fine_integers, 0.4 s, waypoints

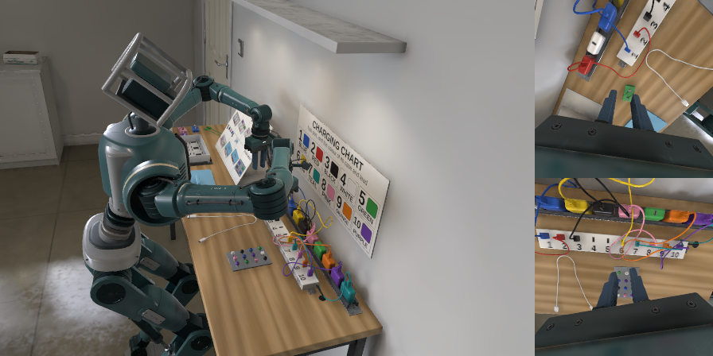R 439 -143 182, 8 -2 -100, 31 -95 4, 21. L 450 148 183, 1 -1 -100, -94 -34 0, 26. Base. Camera 0 -1180 910, 30 82 -49, 95 -31 6
43890,-14334,18250,30665,4961,1134,2121,44962,14794,18335,25708,-18024,159,2571,0,0,0

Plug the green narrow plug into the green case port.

43890,-14350,18240,30671,4980,1137,2121,44959,14793,18324,25707,-18022,157,2571,-149,706,1
